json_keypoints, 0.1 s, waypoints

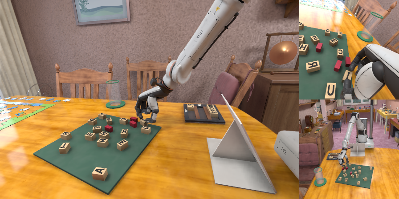R 656 -245 30, 16 22 -96, 80 -61 -1, 15, tips 24 40 155, 25 91 157, 9 62 101, -14 57 90, -30 56 81. Base. Camera 471 361 376, 23 -91 -35, -97 -23 -4
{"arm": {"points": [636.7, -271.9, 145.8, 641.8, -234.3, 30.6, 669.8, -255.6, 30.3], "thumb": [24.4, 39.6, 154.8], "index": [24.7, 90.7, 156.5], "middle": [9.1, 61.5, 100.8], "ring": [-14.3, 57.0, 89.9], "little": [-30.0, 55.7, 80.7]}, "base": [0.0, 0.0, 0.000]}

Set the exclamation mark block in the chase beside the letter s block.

{"arm": {"points": [636.0, -272.4, 170.3, 646.8, -238.9, 55.1, 663.0, -251.4, 54.9], "thumb": [25.4, 52.6, 149.8], "index": [26.5, 78.7, 151.6], "middle": [9.1, 61.6, 95.2], "ring": [-14.3, 58.0, 84.7], "little": [-29.6, 57.1, 76.6]}, "base": [0.8, 0.1, 0.000]}
